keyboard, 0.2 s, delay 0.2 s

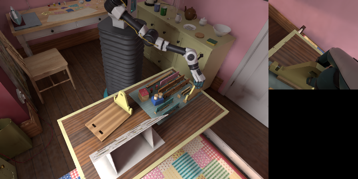R 461 822 798, -1 100 0, 62 0 -79, 6, tips 15 38 125, 20 58 126, 3 59 126, -10 40 66, -22 39 59. Base. Camera 966, 2 74 67, 100 -3 0

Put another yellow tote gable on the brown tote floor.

> r29 x6
